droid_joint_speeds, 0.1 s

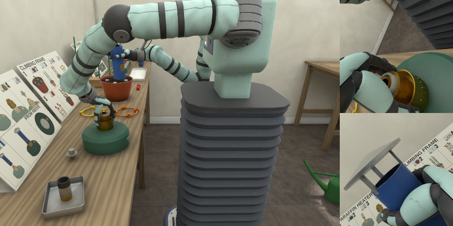R joints 0 15 -9 131 35 -43 95, 450 -132 314, 49 87 -4, 87 -49 0, 19, tips 14 22 103, 19 62 106, 5 46 104. L joints 91 24 -125 61 -27 64 45, 459 52 101, 0 0 -100, 61 79 0, 52, tips 15 -5 105, 18 -70 105, 3 -69 105. Torso joints 341. Base. Camera 246 894 495, -4 -92 -39, -100 3 2

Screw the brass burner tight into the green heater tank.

[0.00, -0.01, 0.00, 0.00, -0.01, -0.01, 0.00, 0.95, 0.000, 0.000, 0.000, 0.000, 0.000, 0.000, 0.000, 0.000, 0.000, -0.07, -0.36, -0.07, -0.61, -0.52, 0.95, -1.02, 0.54, 0.000, 0.000, 0.000, 0.000, 0.000, 0.000, 0.000, 0.000, 0.000, 0.000, 0.000, 0.000, 0.00]
